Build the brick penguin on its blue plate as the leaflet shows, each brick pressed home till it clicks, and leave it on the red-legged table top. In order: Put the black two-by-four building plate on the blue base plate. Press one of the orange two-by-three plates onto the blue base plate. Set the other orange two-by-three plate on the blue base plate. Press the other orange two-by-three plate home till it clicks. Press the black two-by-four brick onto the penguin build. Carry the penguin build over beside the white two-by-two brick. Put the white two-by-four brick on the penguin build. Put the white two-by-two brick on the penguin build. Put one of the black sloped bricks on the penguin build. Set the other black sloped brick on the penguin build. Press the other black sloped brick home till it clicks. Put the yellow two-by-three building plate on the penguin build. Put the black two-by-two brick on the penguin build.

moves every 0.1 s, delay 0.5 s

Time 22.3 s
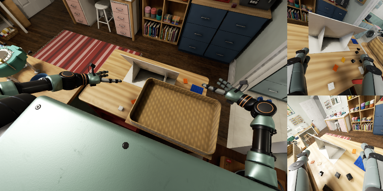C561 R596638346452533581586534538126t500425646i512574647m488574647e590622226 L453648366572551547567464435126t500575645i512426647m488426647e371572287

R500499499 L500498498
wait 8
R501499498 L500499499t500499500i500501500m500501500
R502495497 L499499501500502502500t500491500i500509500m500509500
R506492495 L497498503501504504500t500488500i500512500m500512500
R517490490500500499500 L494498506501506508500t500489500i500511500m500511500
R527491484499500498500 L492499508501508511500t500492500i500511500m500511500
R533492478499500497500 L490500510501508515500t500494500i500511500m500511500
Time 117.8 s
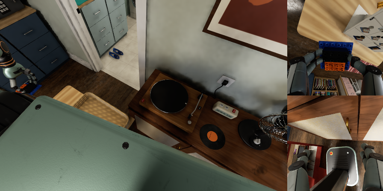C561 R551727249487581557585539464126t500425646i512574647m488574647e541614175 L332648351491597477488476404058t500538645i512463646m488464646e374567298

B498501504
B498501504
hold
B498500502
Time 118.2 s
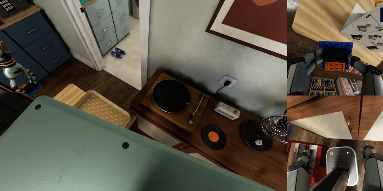C561 R551727249487581557585539464126t500425646i512574647m488574647e541614175 L332648351491597477488476404058t500538645i512463646m488464646e375567298

hold
hold
hold
B500500501
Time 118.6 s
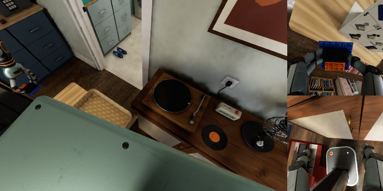C561 R551727249487581557585539464126t500425646i512574647m488574647e541614175 L332648351491597477488476404058t500538645i512463646m488464646e375567299

B499500502
B498500503
B498500503
B498500503
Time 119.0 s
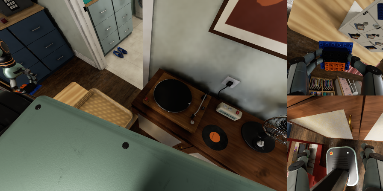C561 R551727250487581557585539464126t500425646i512574647m488574647e541614175 L332648351491597477488476404058t500538645i512463646m488464646e375567299

B497500504
B496500505
B496500506
B496500506
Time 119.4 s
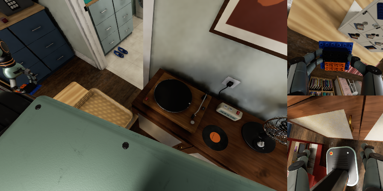C561 R551727249487581557585539464126t500425646i512574647m488574647e541614175 L332648351491597477488476404058t500538645i512463646m488464646e375567298

B496500507
B495500507
B495500507
B495500507
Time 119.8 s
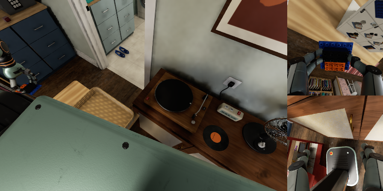C561 R551727249487581557585539464126t500425646i512574647m488574647e541614175 L332648351491597477488476404058t500538645i512463646m488464646e374567298

B495501508
B494501508
B494500508
B495500509
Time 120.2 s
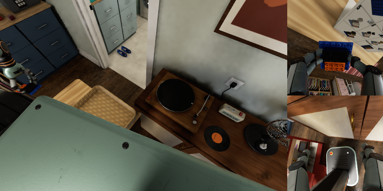C561 R551727249487581557585539464126t500425646i512574647m488574647e541614175 L332648351491597477488476404058t500538645i512463646m488464646e374567298

B495500509
B494500508
B494500508
B495500508
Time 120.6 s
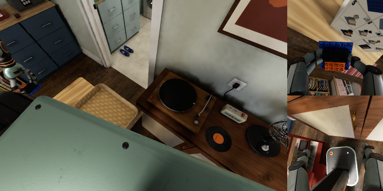C561 R551727249487581557585539464126t500425646i512574647m488574647e541614175 L332648351491597477488476404058t500538645i512463646m488464646e374567298

B495500508
B495500507
B495501507
B496501507
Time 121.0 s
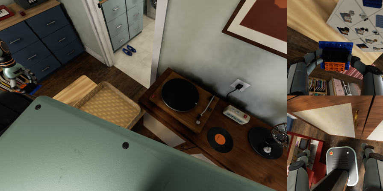C561 R551727249487581557585539464126t500425646i512574647m488574647e541614175 L332648351491597477488476404058t500538645i512463646m488464646e374567298

B496500506
B496500506
B496500505
B497500505
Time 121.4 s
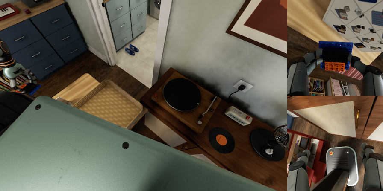C561 R551727249487581557585539464126t500425646i512574647m488574647e541614175 L332648351491597477488476404058t500538645i512463646m488464646e374567298

B498500504
B498500503
B498500502
hold
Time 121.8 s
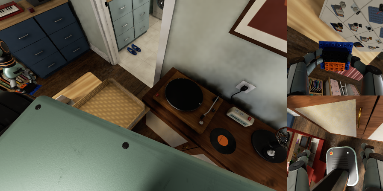C561 R551727249487581557585539464126t500425646i512574647m488574647e541614175 L332648351491597477488476404058t500538645i512463646m488464646e375567298

B499500501
hold
hold
B500500501
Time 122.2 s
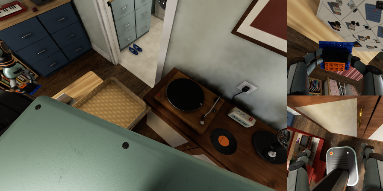C561 R551727249487581557585539464126t500425646i512574647m488574647e541614175 L332648351491597477488476404058t500538645i512463646m488464646e375567299

B499500502
B498500503
B498500503
B497500504
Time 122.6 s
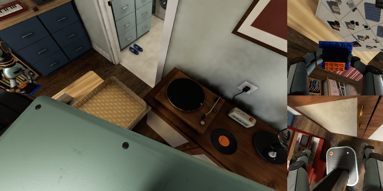C561 R551727249487581557585539464126t500425646i512574647m488574647e541614175 L332648351491597477488476404058t500538645i512463646m488464646e375567299

B497501505
B496501505
B496500506
B496500506
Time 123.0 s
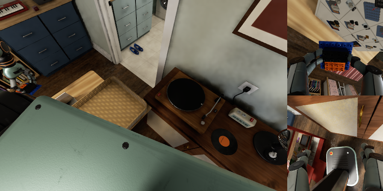C561 R551727249487581557585539464126t500425646i512574647m488574647e541614175 L332648351491597477488476404058t500538645i512463646m488464646e375567298

B496500507
B495500507
B495500508
B495500507
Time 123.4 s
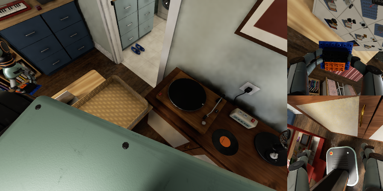C561 R551727249487581557585539464126t500425646i512574647m488574647e541614175 L332648351491597477488476404058t500538645i512463646m488464646e374567298

B495500508
B494500508
B494501509
B495501508
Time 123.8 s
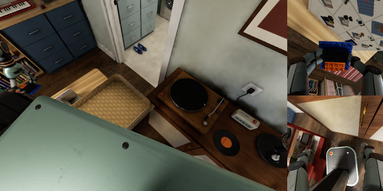C561 R551727249487581557585539464126t500425646i512574647m488574647e541614175 L332648351491597477488476404058t500538645i512463646m488464646e374567298

B495500508
B495500508
B494500508
B495500508
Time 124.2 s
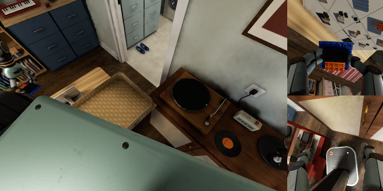C561 R551727249487581557585539464126t500425646i512574647m488574647e541614175 L332648351491597477488476404058t500538645i512463646m488464646e374567298

B495500508
B495500507
B495500507
B495500507
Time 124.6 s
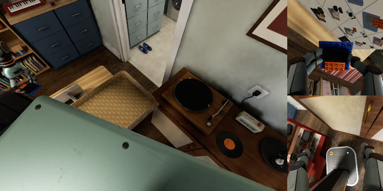C561 R551727249487581557585539464126t500425646i512574647m488574647e541614175 L332648351491597477488476404058t500538645i512463646m488464646e374567298

B496501506
B496501505
B497500505
B497500505
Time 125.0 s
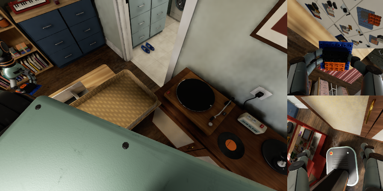C561 R551727249487581557585539464126t500425646i512574647m488574647e541614175 L332648351491597477488476404058t500538645i512463646m488464646e374567298

B498500504
B498500503
hold
B499500501
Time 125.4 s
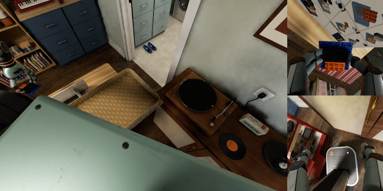C561 R551727249487581557585539464126t500425646i512574647m488574647e541614175 L332648351491597477488476404058t500538645i512463646m488464646e375567298

hold
hold
B499500501
hold
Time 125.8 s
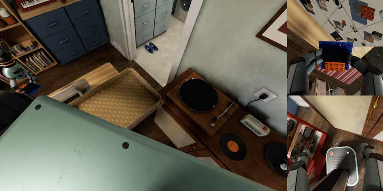C561 R551727249487581557585539464126t500425646i512574647m488574647e541614175 L332648351491597477488476404058t500538645i512463646m488464646e375567299

B499500502
B498500503
B497500504
B497500504
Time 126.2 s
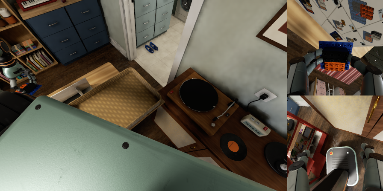C561 R551727249487581557585539464126t500425646i512574647m488574647e541614175 L332648351491597477488476404058t500538645i512463646m488464646e375567299

B497500505
B497500506
B496500506
B496501506
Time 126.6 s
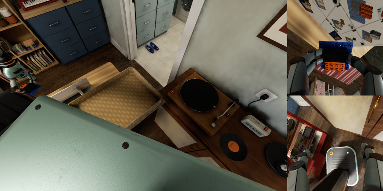C561 R551727249487581557585539464126t500425646i512574647m488574647e541614175 L332648351491597477488476404058t500538645i512463646m488464646e374567298

B495501507
B495500507
B495500507
B495500508
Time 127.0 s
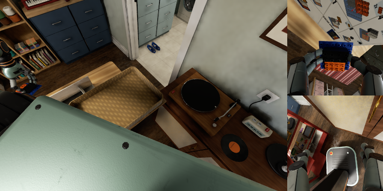C561 R551727249487581557585539464126t500425646i512574647m488574647e541614175 L332648351491597477488476404058t500538645i512463646m488464646e375567298

B494500508
B494500508
B495500508
B495500509
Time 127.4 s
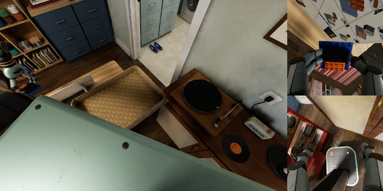C561 R551727249487581557585539464126t500425646i512574647m488574647e541614175 L332648351491597477488476404058t500538645i512463646m488464646e375567298

B494500509
B494501508
B494501508
B495500508
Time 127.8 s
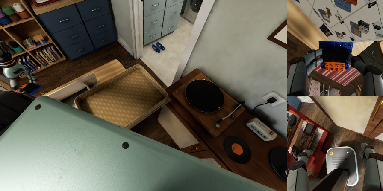C561 R551727249487581557585539464126t500425646i512574647m488574647e541614175 L332648351491597477488476404058t500538645i512463646m488464646e374567298

B495500508
B496500507
B495500507
B496500506
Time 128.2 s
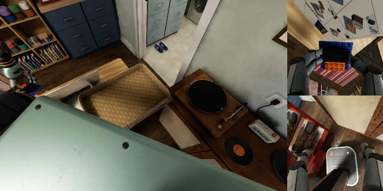C561 R551727249487581557585539464126t500425646i512574647m488574647e541614175 L332648351491597477488476404058t500538645i512463646m488464646e374567298

B496500505
B497500505
B497500505
B497501504
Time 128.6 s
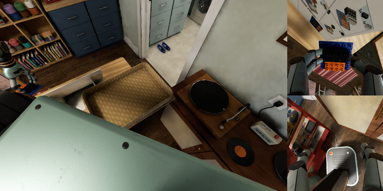C561 R551727249487581557585539464126t500425646i512574647m488574647e541614175 L332648351491597477488476404058t500538645i512463646m488464646e374567298

B497501503
B498500503
hold
hold
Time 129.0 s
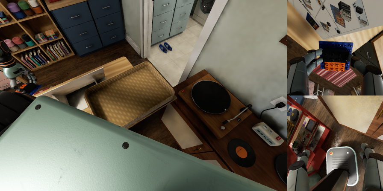C561 R551727250487581557585539464126t500425646i512574647m488574647e541614175 L332648351491597477488476404058t500538645i512463646m488464646e375567299

hold
B499500501
hold
B499500502
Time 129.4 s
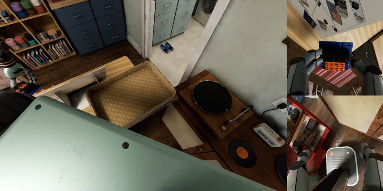C561 R551727249487581557585539464126t500425646i512574647m488574647e541614175 L332648351491597477488476404058t500538645i512463646m488464646e375567299

B499500502
B498500503
B497500504
B497500505
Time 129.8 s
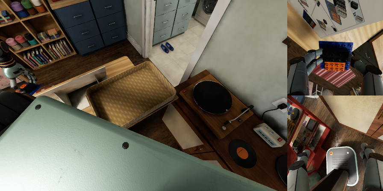C561 R551727249487581557585539464126t500425646i512574647m488574647e541614175 L332648351491597477488476404058t500538645i512463646m488464646e374567298

B497500505
B496501506
B495501506
B495500506
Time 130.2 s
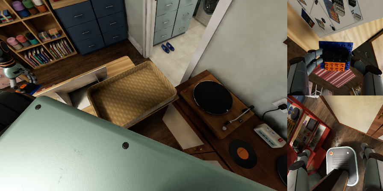C561 R551727249487581557585539464126t500425646i512574647m488574647e541614175 L332648351491597477488476404058t500538645i512463646m488464646e374567298

B496500507
B496500508
B495500508
B494500507
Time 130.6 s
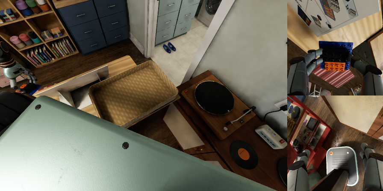C561 R551727249487581557585539464126t500425646i512574647m488574647e541614175 L332648351491597477488476404058t500538645i512463646m488464646e374567298

B494500508
B494500508
B495500508
B495501508
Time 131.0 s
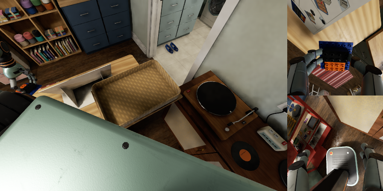C561 R551727249487581557585539464126t500425646i512574647m488574647e541614175 L332648351491597477488476404058t500538645i512463646m488464646e374567298

B495501509
B494500509
B494500508
B495500507
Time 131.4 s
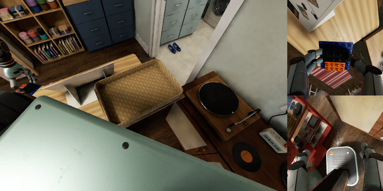C561 R551727250487581557585539464126t500425646i512574647m488574647e541614175 L332648351491597477488476404058t500538645i512463646m488464646e375567298

B495500507
B495500507
B495501507
B496501507
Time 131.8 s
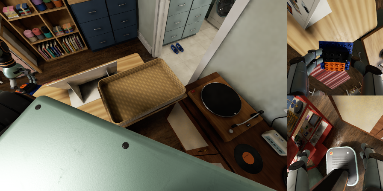C561 R551727249487581557585539464126t500425646i512574647m488574647e541614174 L332648351491597477488476404058t500538645i512463646m488464646e375567298

B496500506
B497500505
B497500505
B497500504
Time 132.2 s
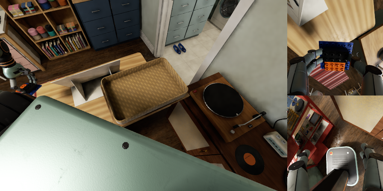C561 R551727249487581557585539464126t500425646i512574647m488574647e541614175 L332648351491597477488476404058t500538645i512463646m488464646e374567298

B497500503
B498500503
hold
hold
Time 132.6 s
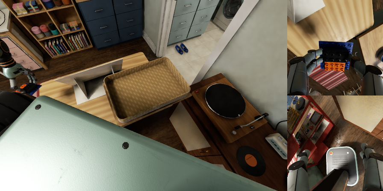C561 R551727250487581557585539464126t500425646i512574647m488574647e541614175 L332648351491597477488476404058t500538645i512463646m488464646e375567298

hold
B499500502
B498500504
hold
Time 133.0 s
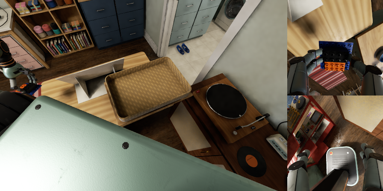C561 R551727250487581557585539464126t500425646i512574647m488574647e541614175 L332648351491597477488476404058t500538645i512463646m488464646e375567299

hold
hold
hold
L503503501500501500500
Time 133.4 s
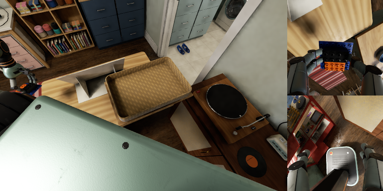C561 R551727249487581557585539464126t500425646i512574647m488574647e541614175 L332648351491597477488476404058t500538645i512463646m488464646e374567298

L505509501501503500500
L511523502504509500500
L517536502506516501500
L524545500508522501500
